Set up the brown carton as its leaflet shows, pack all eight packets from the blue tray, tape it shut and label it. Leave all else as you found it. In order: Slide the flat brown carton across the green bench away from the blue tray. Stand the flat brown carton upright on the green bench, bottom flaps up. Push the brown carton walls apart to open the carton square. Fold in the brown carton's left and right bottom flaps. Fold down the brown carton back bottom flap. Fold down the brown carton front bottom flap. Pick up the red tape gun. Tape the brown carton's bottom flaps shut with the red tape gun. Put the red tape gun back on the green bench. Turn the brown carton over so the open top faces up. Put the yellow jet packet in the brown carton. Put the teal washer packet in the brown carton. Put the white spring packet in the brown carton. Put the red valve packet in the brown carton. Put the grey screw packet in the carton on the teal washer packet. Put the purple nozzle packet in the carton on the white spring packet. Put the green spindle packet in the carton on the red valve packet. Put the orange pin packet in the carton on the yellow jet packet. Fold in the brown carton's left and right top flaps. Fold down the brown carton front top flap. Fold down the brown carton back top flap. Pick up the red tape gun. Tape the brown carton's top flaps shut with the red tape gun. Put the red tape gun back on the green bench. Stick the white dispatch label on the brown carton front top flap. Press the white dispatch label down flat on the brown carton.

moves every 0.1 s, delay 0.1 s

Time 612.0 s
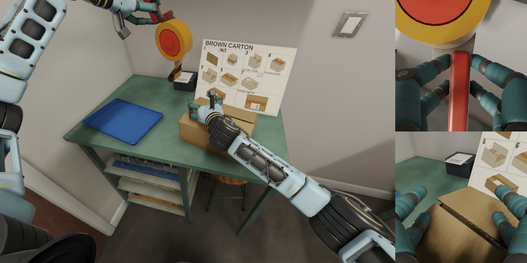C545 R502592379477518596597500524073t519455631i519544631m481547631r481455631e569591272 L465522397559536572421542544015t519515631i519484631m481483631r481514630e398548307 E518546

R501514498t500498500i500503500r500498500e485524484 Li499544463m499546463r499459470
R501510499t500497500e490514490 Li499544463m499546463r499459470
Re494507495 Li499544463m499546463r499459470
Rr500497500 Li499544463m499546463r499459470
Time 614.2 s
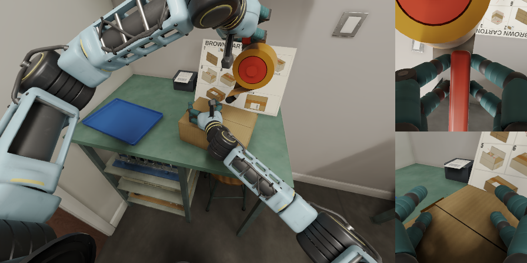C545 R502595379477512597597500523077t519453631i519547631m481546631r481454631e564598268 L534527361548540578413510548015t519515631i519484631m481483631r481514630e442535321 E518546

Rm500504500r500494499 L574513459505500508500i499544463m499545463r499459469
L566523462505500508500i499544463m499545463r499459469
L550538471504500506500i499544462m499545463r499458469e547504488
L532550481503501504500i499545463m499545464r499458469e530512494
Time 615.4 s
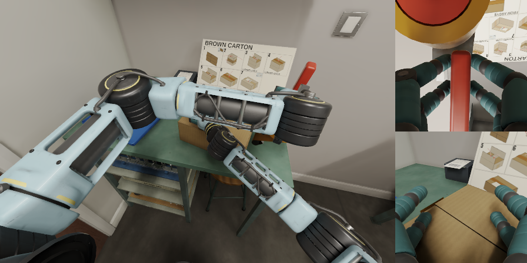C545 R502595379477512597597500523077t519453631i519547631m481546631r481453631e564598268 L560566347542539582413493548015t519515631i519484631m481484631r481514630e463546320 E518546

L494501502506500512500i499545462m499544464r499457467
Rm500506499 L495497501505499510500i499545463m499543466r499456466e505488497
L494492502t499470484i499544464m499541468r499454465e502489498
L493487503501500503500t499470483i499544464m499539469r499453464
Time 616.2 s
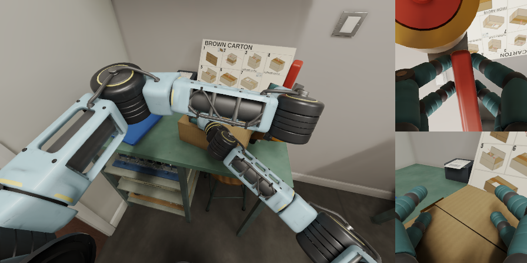C545 R502595379477511597597500523077t519453631i519547631m481546631r481453631e564598268 L556562349539539583413485548015t520515631i519484629m481488629r481519632e459542320 E518546

L474472513494500489500
Rm500507499 L470473515492499486500i499543466m499538471r499452463
Rr500495499 L465478518491499482500
L460483520489499479500
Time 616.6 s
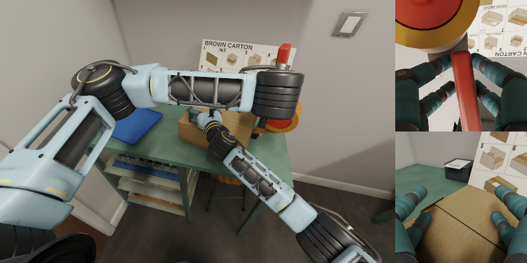C545 R502595379477511597597500523077t519453631i519547631m481546631r481453631e564598268 L549554353545540580412503548015t520515632i519485629m481488629r481519632e448543323 E518546

L456490522489500478500
Rm500507499 L455495523489500479500e445518497
L458499522491500483500t499469482i499542468m499538472r499453463e449515493
L461502520494500488500
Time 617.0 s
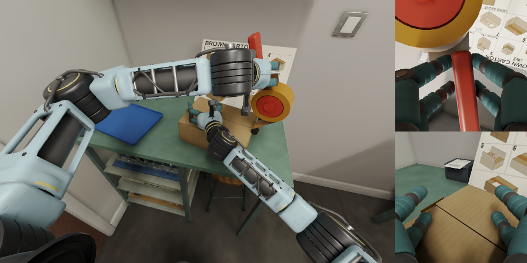C545 R502595379477512597597500523077t519453631i519547631m481547631r481454631e564598268 L537552360555537575417531546014t520516632i519485629m481488629r481518632e430550322 E518546

L465503517496500493500i499542468m499538472r499452461
L468502516498500496500
L472501515
Rr500494500 L475501513
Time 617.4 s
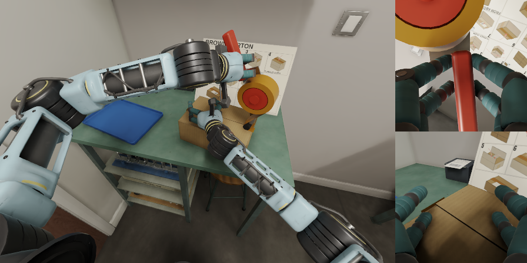C545 R502594379477512597597500523077t519453631i519547631m481548631r481454631e565597269 L525551366559536573420541544015t519516632i519485629m481487629r481518631e419551319 E518546

Rm500505500 L483500509
hold
hold
Rm500504499 L500500500
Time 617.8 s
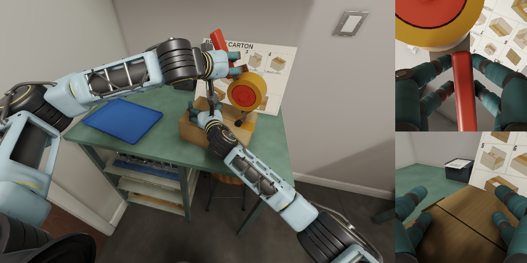C545 R502594379477512597597500523077t519453631i519547631m481548631r481454631e565597269 L520551369559536573420542544015t519516632i519485629m481487629r481518631e415552318 E518546

hold
R501503500r500494499
R500500497
R497496491m500504500 L502500499t500468481i499542469m499539472r499453461
R492492478 L502500498
R486491461500499500500r500495499e506511488
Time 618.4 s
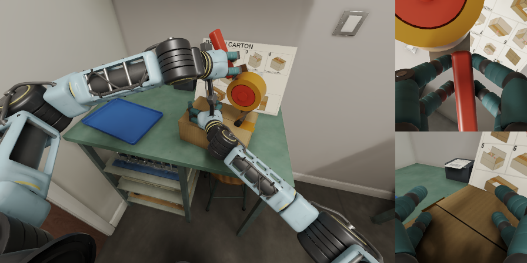C545 R502593378477512597597500523077t519453631i519547631m481550631r481451631e565598268 L520551368559536573420542544014t519516631i519485629m481487629r481518631e415551317 E518546

R482494451m500499500r500501500e506515483
R481501449500499500500m500497500r500504500e504517481
R485506460m500496500
R491509475r500503500
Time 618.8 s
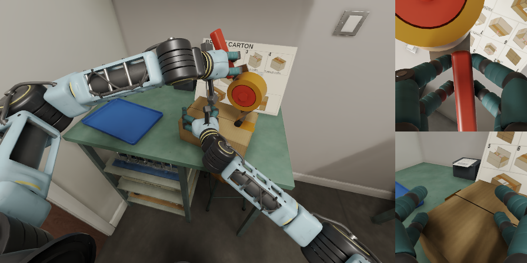C545 R496592363476512596597500524077t519453631i519547631m481549631r481451631e567604262 L520551368559535573420541544014t519516631i519485629m481487629r481517631e415552318 E518546

R496508489 L496501502500500500500
L486501507500500499500
L475502513499500498500
L465503518498500496500
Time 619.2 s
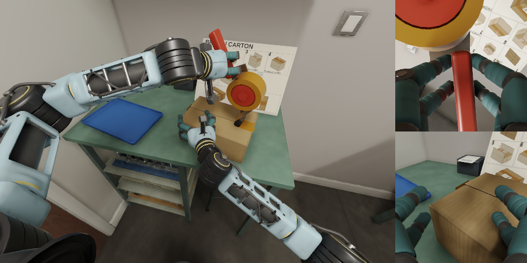C545 R494594359476512596597499524077t519453631i519547631m481548631r481452631e566605260 L518551369559535573421543544014t519515631i519485629m481487629r481517631e412552316 E518546

R500502499 L459505521497500495500
L456506522497500494500
Rm500498501 L456506523497500494500
L456507522497500494500t499468481i499542470m499539473
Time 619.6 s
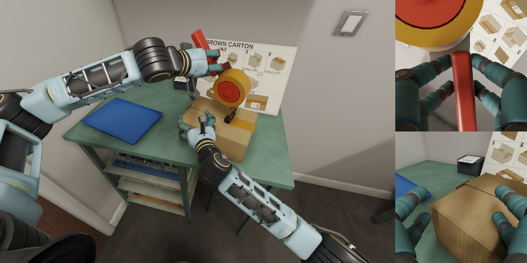C545 R495594359476512596597499524077t519453631i519547631m481548631r481452631e567605261 L505553376561534571424550542015t519515631i519484629m481487629r481518631e401554310 E518546

Rm500497501 L457507522497499494500
Rm500497500 L457507522497499494500
Rm500497500 L457507523498499494500
L457508523498500495500
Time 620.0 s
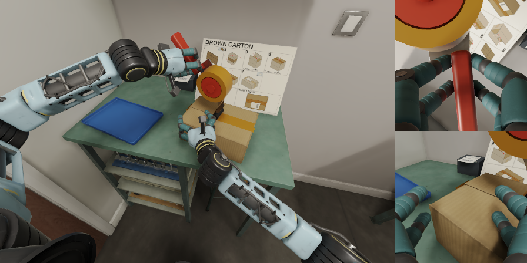C545 R495594359476512596597499524077t519453631i519547631m481548631r481452631e567605261 L491555384564532570428558539015t519515631i519484629m481486630r481517631e393555303 E518546

Rm500496500 L457508522498500495500
L457509522497500495500
L457509522497499495500
L458509522497499495500
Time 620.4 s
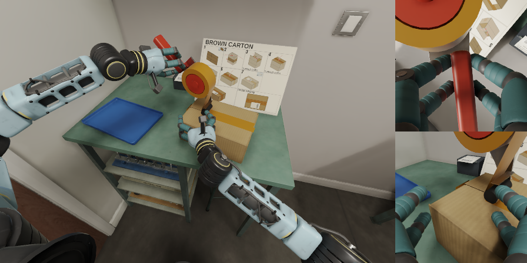C545 R495594359476512596597499524077t519453631i519547631m481547631r481452631e567605261 L477558391567530568433565537015t519515631i519484629m481487630r481518631e389555298 E518546

L458510521498499495500
L458510521498500495500
Rm500496500 L462510519497500494500
L469508516496500493500
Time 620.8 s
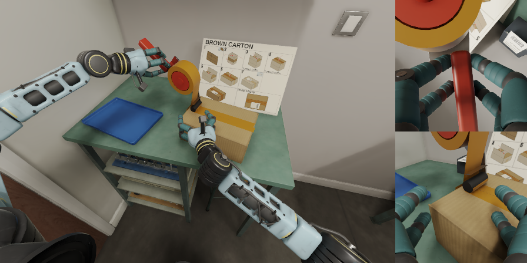C545 R495594359476512596597499524077t519453631i519547631m481547631r481452631e567605261 L463561399569527567439571534015t519515631i519484630m481487630r481518631e387556296 E518546

L477507512495500490500t500468480m499538474r500453460e501502502
R500503499 L482507509494500487500e501502501
Rm500495500 L486510507493500486500i500542471m500540472r500454460e502505502
L490515504494499487500t500470482i500545468m500545468r500457463
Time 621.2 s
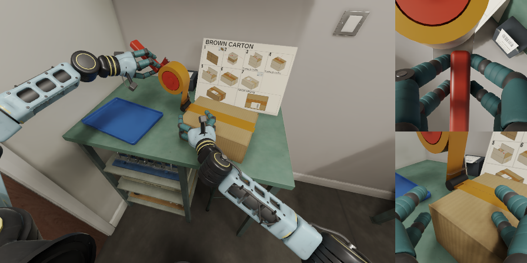C545 R495594359476512596597499524077t519453631i519547631m481547631r481452631e567605260 L455564403572523566448580529015t519513630i519483631m481482631r481513629e388557295 E518546

L496520501494499489500i500546466m500546466r500458464
L501520499495499490500
L503515497494500488500
L503509497493500486500t500472483r500459465e503515501
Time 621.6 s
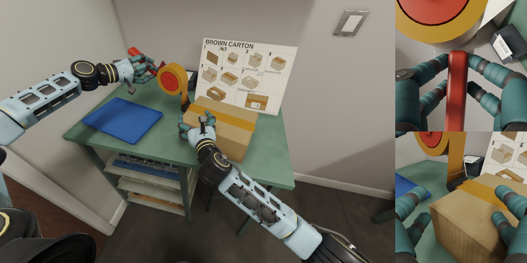C545 R495594359476512596597498524077t519453631i519547631m481547631r481452631e567605260 L453570404574518565458588523015t519513630i519482631m481482632r481512629e388560295 E518546

L503507497493500486500e504516502
Rm500494500 L504509497r500461467e504516501
L504513497t501471484r500462469e504514502
L505517497e504516500
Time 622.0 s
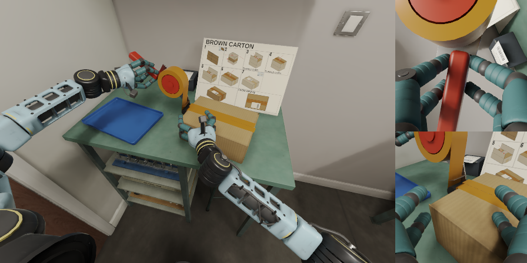C545 R495594359476512596597498524077t519453631i519547631m481548631r481452631e567605260 L453573404575514564468593518015t518514629i519483632m481479632r481510627e389565295 E518546

L505518498m499549464r499463471e505517501
Rm500493501 L505519498e506519501
L504515498e506517501
L504510497499500498500e505514501
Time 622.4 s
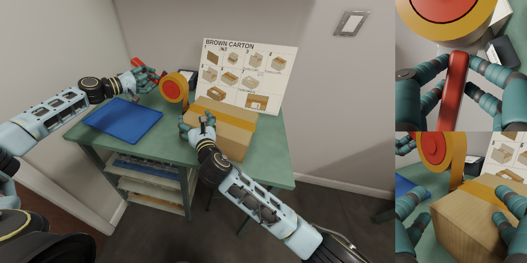C545 R495594359476512596597498524077t519453631i519547631m481548631r481452631e567605260 L453580404575514564468593518015t518514629i519483632m481479633r481510627e390569295 E518546

Rm500493501 L504504497i499546464m499549463r499464472
hold
Rm500493501
hold
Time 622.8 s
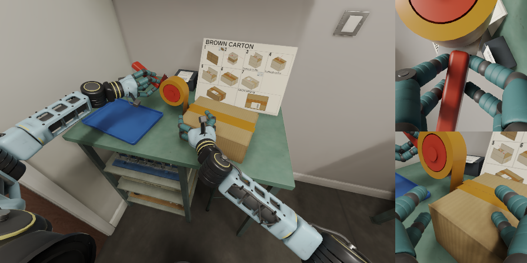C545 R495594359476512596597498524077t519453631i519547631m481547631r481452631e567605260 L453582404575514564467592519015t518514629i519483632m481479632r481510627e390571294 E518546

hold
L498490501504501507500
R502499498 L492479504508501516500t501472485i499546463m499549462r499464473e500491504
R509487494 L488461506511500521500e498482504
R518474489m500493500 L487446506511499520500i499546463m499549461r499462471
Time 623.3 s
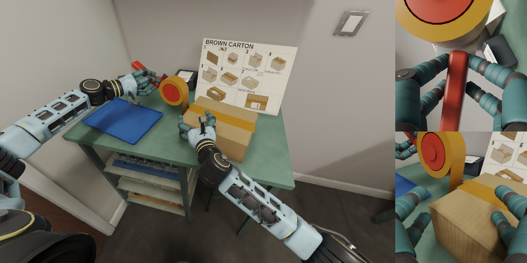C545 R495594359476512596597498524077t519453631i519547631m481546632r481452631e568605260 L452579405574519564457587524015t518513629i519483632m481481632r481511628e390568295 E518546

R534464482497498501500m500496500e536488499 L488433504509499517500
R550463476495496499500m500503500e552482495 L491427502508500513500
R565476471491494497500m500506500e568476485 L494429501505500509500t501472486i499546463m499548462r499462471
R574490469488492496500e577471473 L497438500503500505500
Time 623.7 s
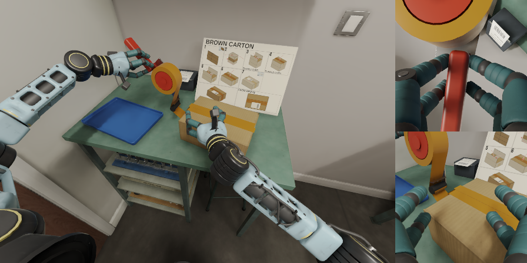C545 R506584353474516595596500527077t519453631i519547631m481542632r481452631e583600258 L448559406569526567441574533015t518513629i519483632m481481632r481511628e390561298 E518546

R578502468486491495500e580464462 L499458499i499546462m499549461r499462471
R579506467486490494500e577455453 L500477498501499500500
R580508467485490494500e570447446
R578507468485491494500e560442443
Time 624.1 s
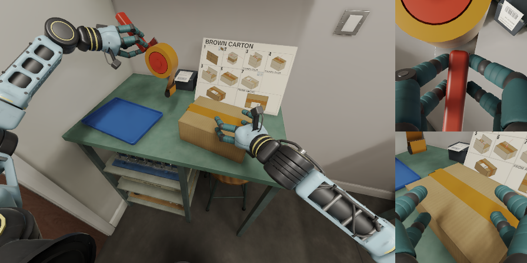C545 R530585343466531589593499536077t519453631i519547631m481546632r481452631e607588244 L447546407568528568438571534015t519514630i519483632m481481632r481512629e391558300 E518546

R570506472487492495500 L500498498
R558504477489494496500
R538502485493496498500
hold
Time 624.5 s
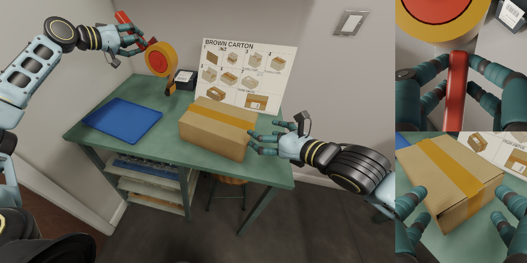C545 R551587335461545580590499545077t519453631i519547631m481546632r481452631e619573229 L447546407568527568438571534015t519514630i519483632m481481632r481512629e391558300 E518546

Li499546462m499548461r499461471
Li499546462m499548461r499462471
R501499498 Li499546462m499548461r499461471
hold
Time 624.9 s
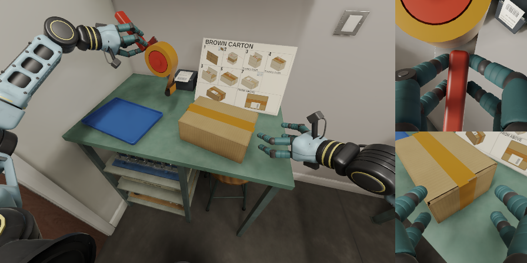C545 R555588334460547579589500546077t519453631i519547631m481546632r481452631e620571227 L447546407568527568438571534015t519514630i519483631m481481631r481512629e391558300 E518546

R501492498 L500501496500503504500i499546462m499548461r499461471
R501480499 L498506495500508511500
R501469499 L496512492500514520500
R500464499 L495517490500518527500
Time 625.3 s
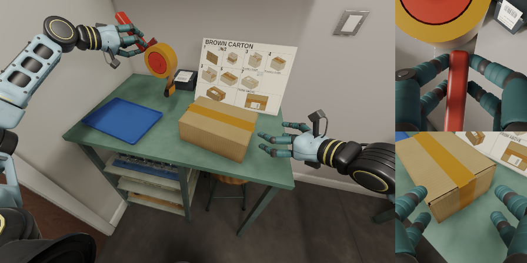C545 R555584334460547579589500545077t519453631i519547631m481546632r481452631e620570228 L446547406569532565435566537015t519514630i519483631m481482631r481513629e393558301 E518546

R500469498 L495521488500521532500
R500480498 L495522488500523534500
L495522488500525535500
L496521488500525535500
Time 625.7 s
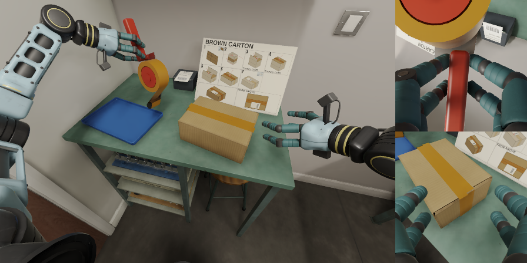C545 R555575333460547579589500545077t519453631i519547631m481546632r481452631e620568230 L445555403567556549426541554015t519514630i519483631m481482631r481513629e399555307 E518546

L496521487500525534500
L496521487500525534500
L496522487499526535500
L496522487499526535500
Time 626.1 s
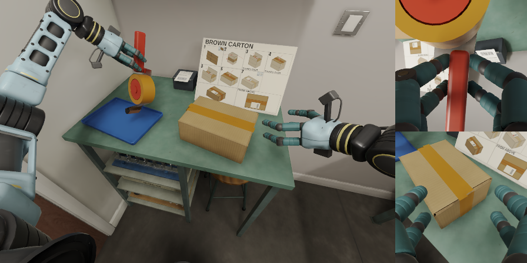C545 R555575333460547579589500545077t519453631i519547631m481546632r481452631e620568230 L443563399552579532434513574015t519514630i519483631m481482631r481513629e406551312 E518546

L497523487497525536500
L497524487497524536500i499546462m499547462r499461471e519491509
L497523487496522534500e517491508
L497519488497519530500
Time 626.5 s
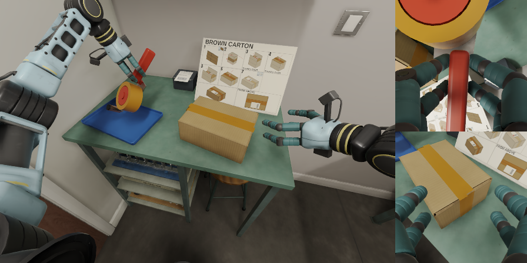C545 R555575333460547579589500545077t519453631i519547631m481546632r481452631e620568230 L441572396525595519457493590015t519514630i519483631m481482631r481513629e411548315 E518546

L497513491497514522500
L499507494498508514500
hold
hold
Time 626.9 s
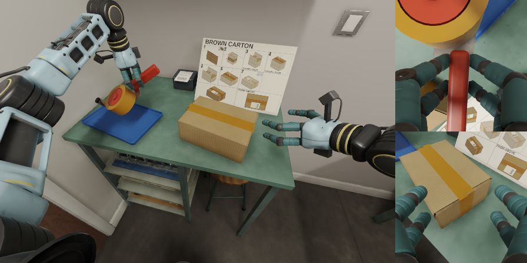C545 R555575333460547579589500545077t519453631i519547631m481546632r481452631e620568230 L439577393504599515474487596015t519514630i519483631m481483631r481513629e413547316 E518546

Li499546461m499546462r499460471
hold
hold
L500498498500500502500
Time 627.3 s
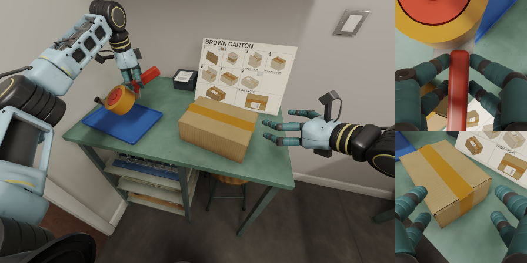C545 R555575333460547579589500545077t519453631i519547631m481546632r481452631e620568230 L439577393503599514474487596015t519514630i519483631m481483631r481513630e413547316 E518546

hold
R500499499
hold
hold
